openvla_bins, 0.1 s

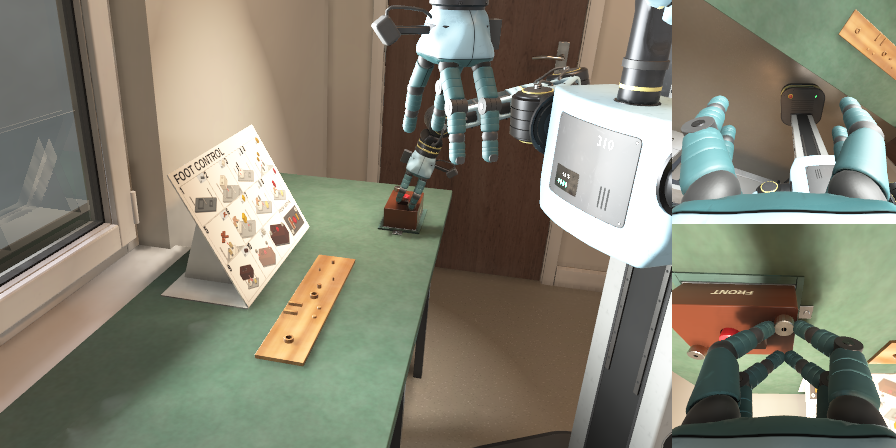R 181 -63 1522, -31 84 44, -22 38 -90, 17, tips 18 -16 131, 19 17 130, -19 7 128, -19 -7 128. L 124 -100 661, -2 92 39, -26 -38 89, 112, tips 19 66 131, 19 -66 131, -19 -66 131, -19 66 131. Base. Camera 617, 2 -92 -39

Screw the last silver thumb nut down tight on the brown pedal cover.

130 127 129 128 156 140 5 128 126 129 128 131 130 128 129 128 128 128 128 128 128 128 128 128 128 255 128 128 128 128 128 128 128 128 128 128 128 128 128 128 128
